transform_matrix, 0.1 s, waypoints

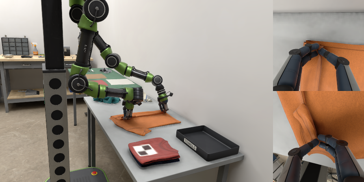R 308 -115 833, -7 30 -95, 0 -95 -30, 0, tips 0 -7 143, 12 7 145, -12 6 145. L 630 -78 830, 29 19 -94, 0 -98 -20, 0, tips 0 7 143, 12 -7 145, -12 -7 145. Base. Camera -171 -1310 1372, 40 88 -27, 91 -40 5
right matrix: 0.998 -0.002 -0.067 0.308 0.018 -0.954 0.300 -0.115 -0.065 -0.301 -0.952 0.833; gripper: 0.000; thumb: 0.000 -0.007 0.143; index: 0.012 0.007 0.145; middle: -0.012 0.006 0.145
left matrix: 0.956 -0.001 0.292 0.630 -0.059 -0.980 0.189 -0.078 0.287 -0.197 -0.937 0.830; gripper: 0.000; thumb: 0.000 0.007 0.143; index: 0.012 -0.007 0.145; middle: -0.012 -0.007 0.145
base: 0.000 0.000 0.000

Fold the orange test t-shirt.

right matrix: 0.998 -0.001 -0.064 0.308 0.015 -0.968 0.249 -0.118 -0.062 -0.250 -0.966 0.832; gripper: 0.020; thumb: 0.000 -0.020 0.146; index: 0.012 0.020 0.147; middle: -0.012 0.020 0.147
left matrix: 0.951 0.003 0.310 0.630 -0.047 -0.987 0.154 -0.081 0.306 -0.161 -0.938 0.830; gripper: 0.020; thumb: 0.000 0.021 0.145; index: 0.012 -0.019 0.147; middle: -0.012 -0.019 0.147
